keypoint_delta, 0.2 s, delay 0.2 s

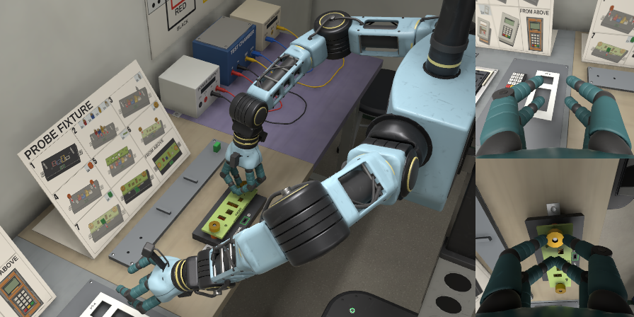R 6 1016 1023, -8 99 -11, 83 0 -55, 18, tips 19 -17 130, 19 18 131, -19 5 126, -19 -5 126. L -210 969 699, -77 58 27, 33 0 95, 32, tips 19 24 131, 19 -24 131, -19 -24 131, -19 24 131. Base. Camera 1080, 0 67 74, 100 0 0

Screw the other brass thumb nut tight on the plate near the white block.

R500501500521500533452500528t500522490i500466482m500482489r500518489 L500500500502499505499499496t500500500i500500500m500501500r500500500 B500500500
